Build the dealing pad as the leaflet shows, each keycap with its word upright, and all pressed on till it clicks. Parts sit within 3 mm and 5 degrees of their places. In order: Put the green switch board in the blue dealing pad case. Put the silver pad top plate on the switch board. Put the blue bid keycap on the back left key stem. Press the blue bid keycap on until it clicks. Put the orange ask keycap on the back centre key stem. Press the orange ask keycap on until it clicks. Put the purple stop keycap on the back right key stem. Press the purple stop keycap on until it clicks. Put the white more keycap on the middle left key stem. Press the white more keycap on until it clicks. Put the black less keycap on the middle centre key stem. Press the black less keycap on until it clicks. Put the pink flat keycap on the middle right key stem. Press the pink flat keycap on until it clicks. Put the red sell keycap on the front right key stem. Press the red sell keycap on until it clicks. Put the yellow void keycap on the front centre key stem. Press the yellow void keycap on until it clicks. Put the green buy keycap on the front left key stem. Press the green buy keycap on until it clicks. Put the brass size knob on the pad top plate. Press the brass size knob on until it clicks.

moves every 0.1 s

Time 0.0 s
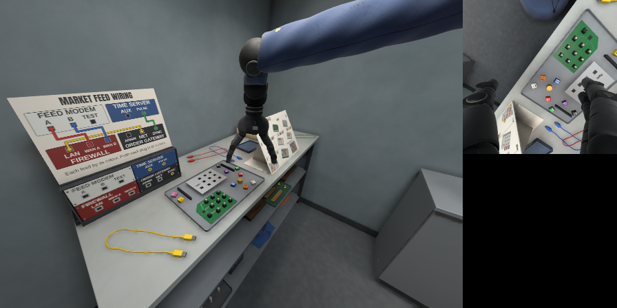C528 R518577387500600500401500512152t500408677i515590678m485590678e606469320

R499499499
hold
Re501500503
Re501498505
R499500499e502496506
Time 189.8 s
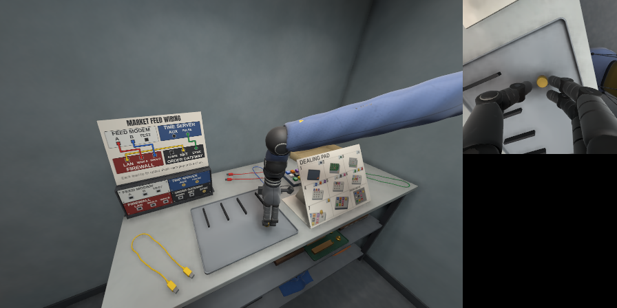C528 R536636366499600500494500400028t500474677i515524679m485524678e630504331

hold
hold
hold
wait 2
R499503498500499500500
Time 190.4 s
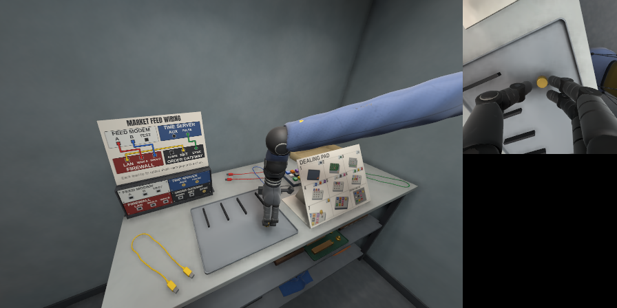C528 R537636366499600500494500400028t500474677i515524679m485524678e630504331

R498508497
R499512498e499506504
R499512499e498507505
R499511499
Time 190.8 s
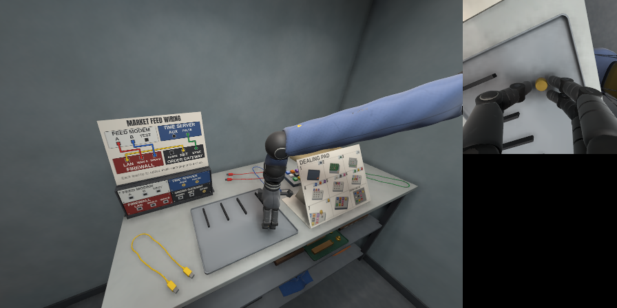C528 R536641366499600500495500400028t500474677i515524679m485524678e629506333

R499509499
R499505499
hold
hold
Rt500505500i500495500m500495500
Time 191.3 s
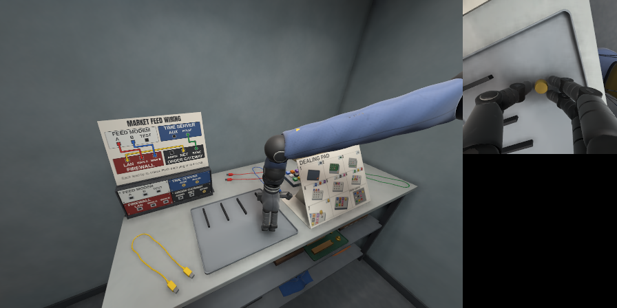C528 R536643366499600500495500400028t500474677i515524678m485524678e629508334

hold
Rt500505500i500494500m500495500
Rt500505500i500495500m500495500
Rt500503499i500498499m500498499
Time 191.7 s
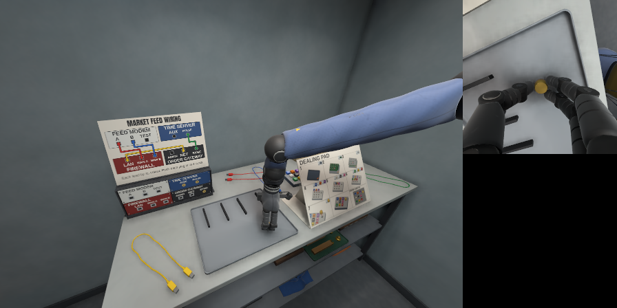C528 R536643366499600500495500400019t500478677i515520678m485519678e629508334

Rt500505498i500496499m500497499
hold
Rt500506498i500495499m500497499
hold
hold
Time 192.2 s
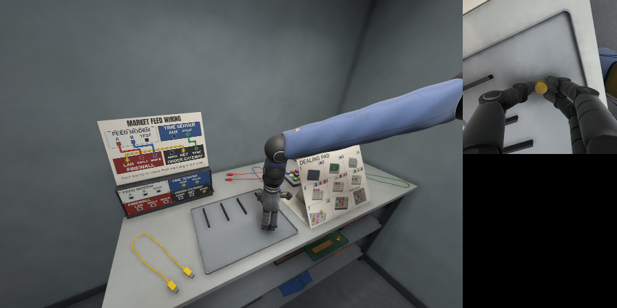C528 R536643366499600500495500400016t500480676i515519678m485518678e629508334

R499487500
R499472504
R497460517500499500500e497478490
R494459531500498500500
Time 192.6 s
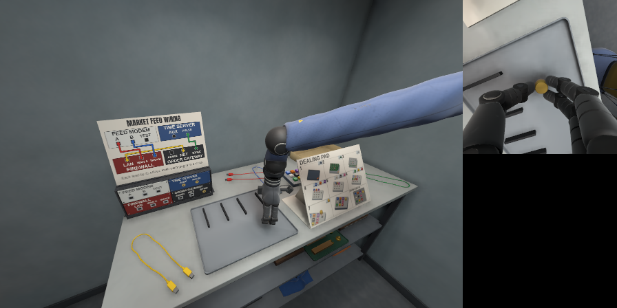C528 R536634369499600500495500400016t500480676i515520678m485518678e629503331

R492470546500497500500
R493486556500497500500e477498513
R499497560500496499500e476503516
R506498561501495499500e480505515
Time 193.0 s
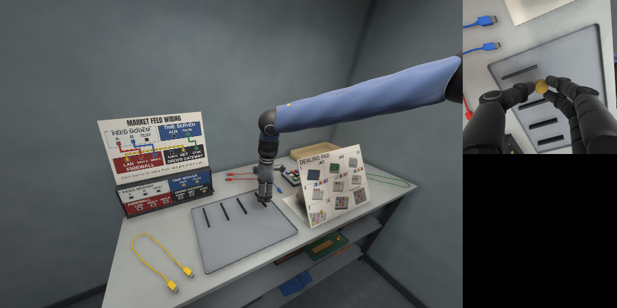C528 R534626391499600499500499400016t500480676i515520678m485518678e620499335

R516498558501495500500e486506511
R524498554501495500500e490505508
R533499550501495500500e495507506
R539498546502495500500e499507505
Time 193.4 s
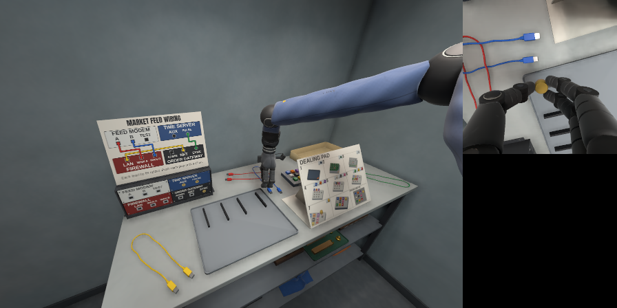C528 R544626414499600499507499400016t500480676i515520678m485518678e615501338

R544499542501495500500e501507503
R548498538501495499500e504510503
R550498534501495499500e510519504
R552498532502495499500e510519504
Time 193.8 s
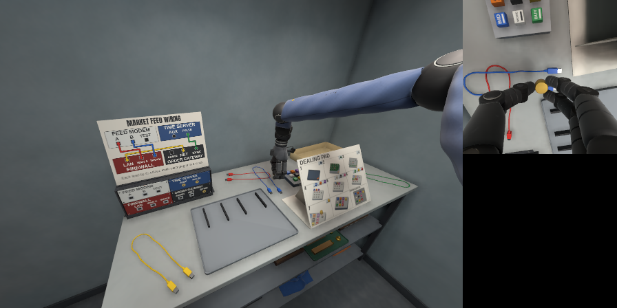C528 R560626429498600499514499401016t500480676i515520678m485518678e617505339

R553500530501495500500e504514504
R553498530501495500500
R553497530501495499500
R553498531501495499500t500504499i500494498e494521512
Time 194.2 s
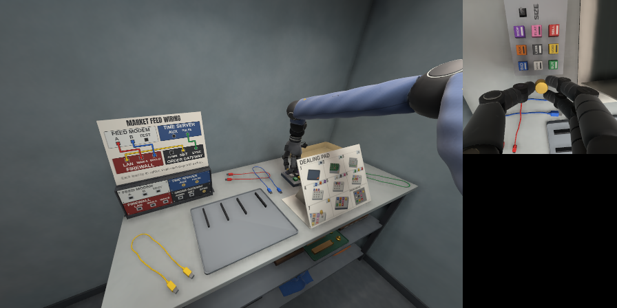C528 R582626442498600499521500402016t500480676i515520678m485518678e617509340

R553499531501495499500e491526515
R552500530501495499500
R547501527501496499500
R539503523501497499500
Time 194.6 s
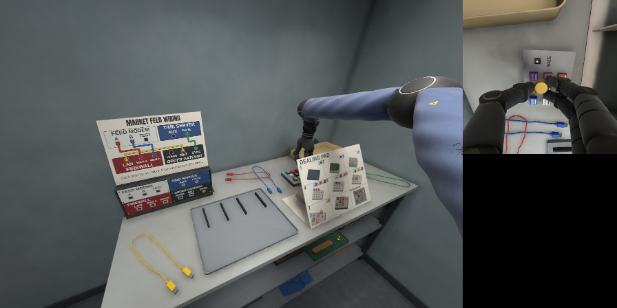C528 R607626457497600499529500404016t500480677i515519678m485518678e612517346

R524510514501498499500
R511514506
R502511500
hold
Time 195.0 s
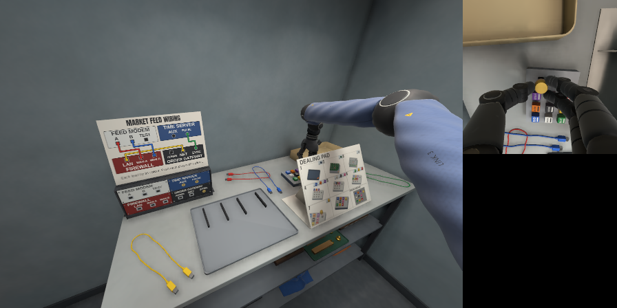C528 R614631461498600500531500405016t500480677i515519678m485518678e609523349

hold
hold
hold
R499503499500500499500
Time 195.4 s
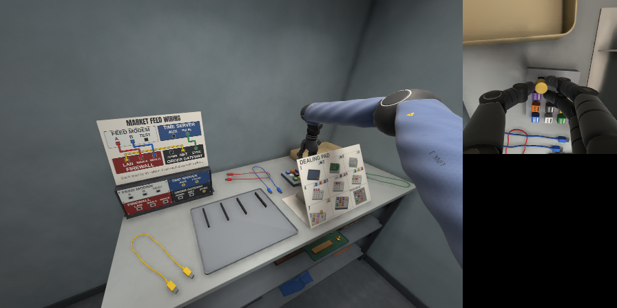C528 R614631461498600500531501405016t500480677i515519678m485518678e610523349

R498507499499500498500
R498509499
R498508499
R500507498e499518505
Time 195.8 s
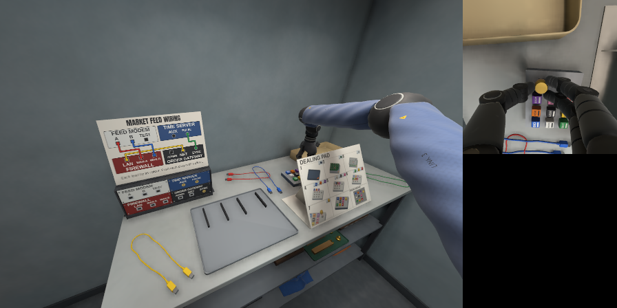C528 R614635461500600499531499405016t500480677i515519678m485518678e608525350

R499506498t500504499i500495498m500499500e499519505
R499504498t500503499i500496498
hold
hold
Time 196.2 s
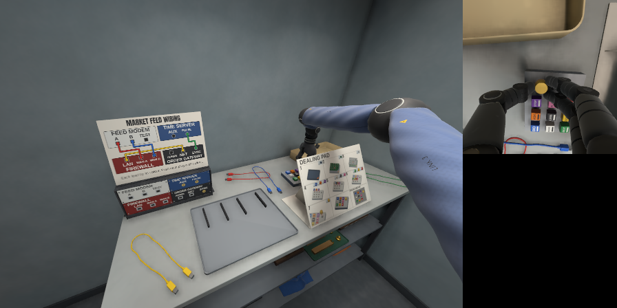C528 R614637461500600499531499405016t500480677i515519678m485518678e609528351

hold
Rt500502499i500497499m500499500
Rt500501500i500499500
Rt500499500i500501500m500501500
Rt500498500i500502500m500503500
Rt500497500i500503500m500504500
hold
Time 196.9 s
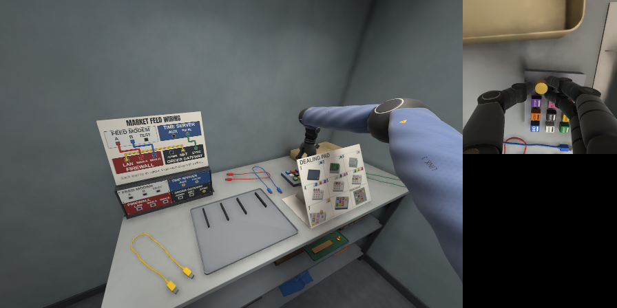C528 R614637461500600499531499405022t500477677i515522678m485521678e609529351

hold
Rt500499500m500501500
Rm500501500
R499495498
R499492498
R499490498
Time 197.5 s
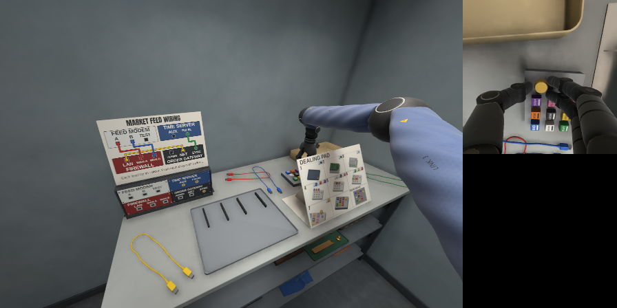C528 R614636461500600499531499405025t500476677i515523678m485522678e609528350

R499489499
R499486499
R499485499
R499489498
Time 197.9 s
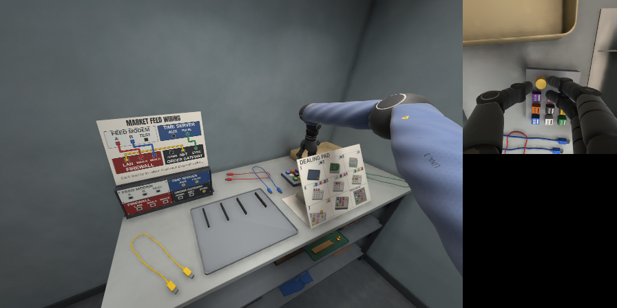C528 R614631461500600499531499405025t500476677i515523678m485523678e608525350

hold
hold
hold
hold
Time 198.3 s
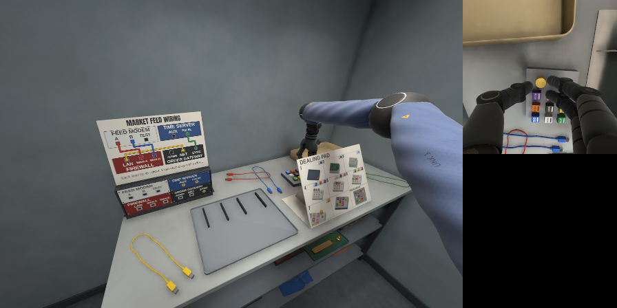C528 R614630461500600499531499405025t500476677i515523678m485523678e608525350

R501499492499500499500
R503499486498500499500
R504499482498500499500
R504499483498500500500
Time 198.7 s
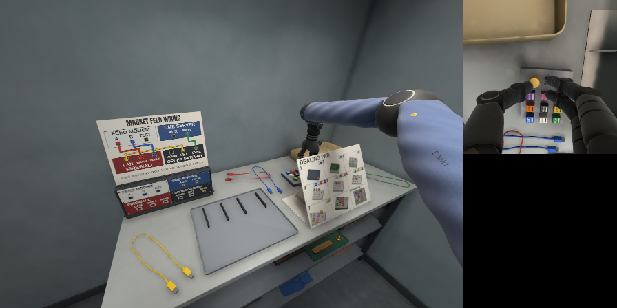C528 R615631457501600497531497405025t500476677i515523678m485523678e612523348

R503501489498500500500
R500503496
R498507499
R498507500
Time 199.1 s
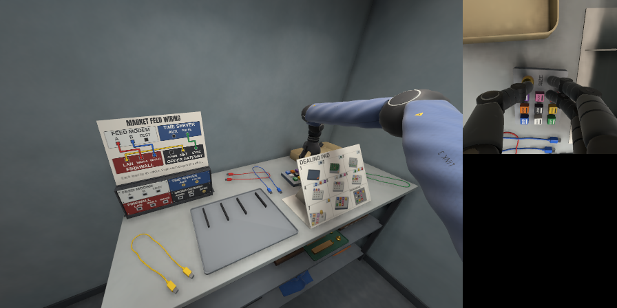C528 R616632455501600496531496405024t500477676i515523678m485523678e613523348

R499509499
R499510499
R500510498t500497502
Rt500496502
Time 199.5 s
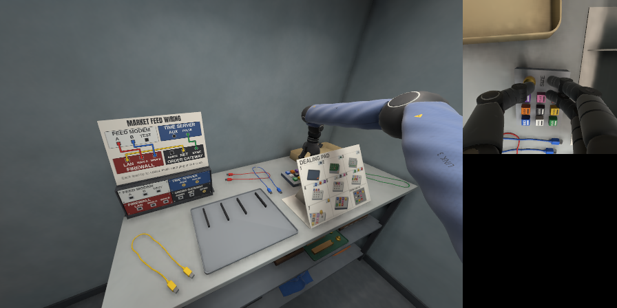C528 R616633456500600497531497405021t500479675i515523678m485523678e614524348

R500504496t500494503
R500498496
R500493496t500493503
R500490497
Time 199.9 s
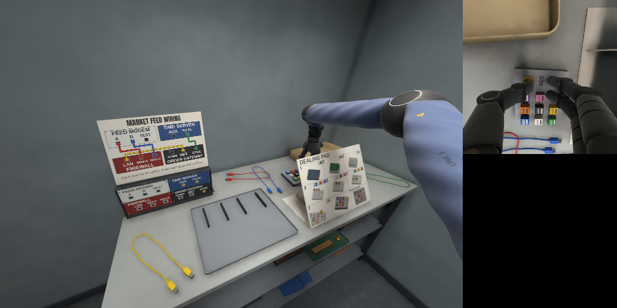C528 R616632455500600496531496405025t500475677i515523678m485523678e613523348

R499490497t500497501
Rt500502499
Rt500503499
hold
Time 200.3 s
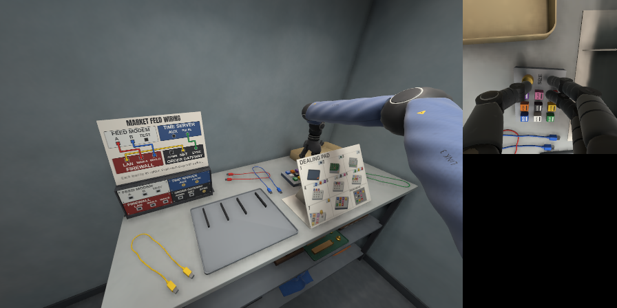C528 R616630455501600496531496405026t500474677i515523678m485523678e613522347

hold
hold
R499485499t500493500i500508500m500509500
R498470499t500484500i500517500m500517500
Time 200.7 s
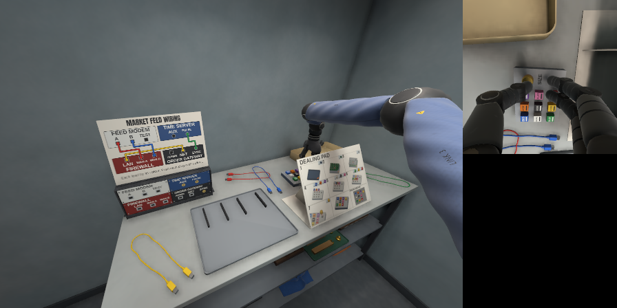C528 R616629454501600495531495405027t500474677i515524678m485524678e612521347

R497453498t500477500i500524500m500524500
R497444498t500474500i500527500m500527500
R496438498t500473500i500528500m500528500
R493441499501500500500t500472500i500528500m500528500e471474502
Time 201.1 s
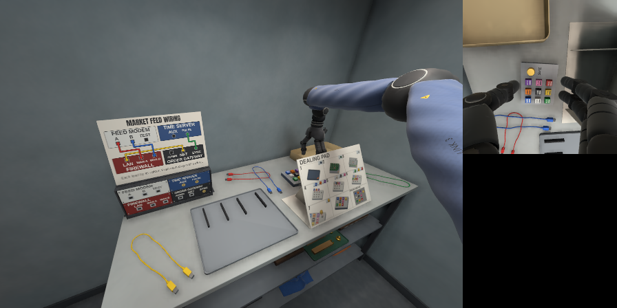C528 R615607455501600496531496405086t500445677i515554679m485554679e607511346

R486448499502500500500t500473499i500526499m500527499e476474499
R480458499502500500500t500472498i500527499m500527499e482480497
R476477499502500501500t500483500i500518500m500518500
R478492499502500501500i500512500m500511500
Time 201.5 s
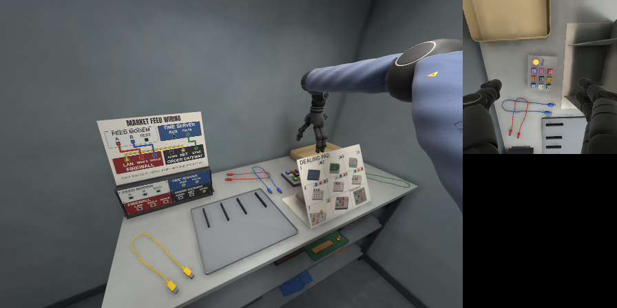C528 R608590455500600499531499405152t500411677i515587678m485587678e602499343

R487500499t500495500m500503500
R495499499t500498500i500501500
hold
hold
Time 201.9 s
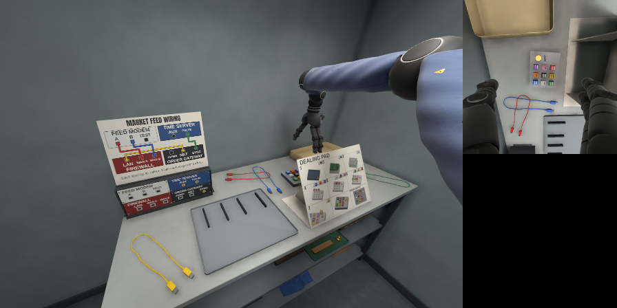C528 R605590455500600500531500405152t500408677i515591678m485590678e603499342

hold
R499498498
hold
hold
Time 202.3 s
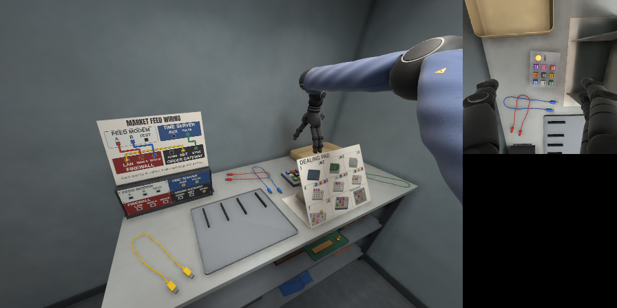C528 R605590455499600500531500405152t500408677i515590678m485590678e603499342

hold
hold
hold
hold
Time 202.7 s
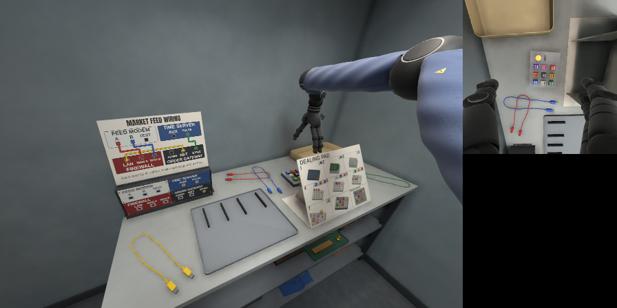C528 R605590455499600500531500405152t500408677i515590678m485590678e603499342

done
